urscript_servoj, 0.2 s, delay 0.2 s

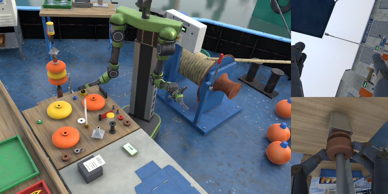R joints 53 -1 61 -34 -19 -100, 355 -542 466, 42 -2 -91, 8 100 1, 44, tips 0 -31 145, 12 30 146, -12 29 146. L joints 44 -20 141 1 -35 -1, 403 523 1099, 59 55 58, 43 40 -81, 126, tips 0 75 145, 12 -74 147, -12 -74 147. Torso joints 507. Base. Camera 1805 745 2178, -73 -27 -63, -42 90 10
servoj([0.9211, -0.0210, 1.0715, -0.5974, -0.3333, -1.7533]) # right
rq_move(166) # right
set_thumb([0.000, -0.031, 0.145]) # right
set_index([0.012, 0.030, 0.146]) # right
set_middle([-0.012, 0.029, 0.146]) # right
servoj([0.7607, -0.3545, 2.4602, 0.0152, -0.6077, -0.0138]) # left
rq_move(0) # left
set_thumb([0.000, 0.075, 0.145]) # left
set_index([0.012, -0.074, 0.147]) # left
set_middle([-0.012, -0.074, 0.147]) # left
set_torso([0.507])
set_base([0.000, 0.000, 0.0000])

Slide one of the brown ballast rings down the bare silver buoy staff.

servoj([0.9223, -0.0065, 1.0335, -0.6406, -0.3151, -1.7097]) # right
rq_move(196) # right
set_thumb([0.000, -0.013, 0.141]) # right
set_index([0.012, 0.014, 0.142]) # right
set_middle([-0.012, 0.014, 0.142]) # right
servoj([0.7609, -0.3547, 2.4601, 0.0153, -0.6073, -0.0127]) # left
set_base([0.000, 0.000, -0.0003])
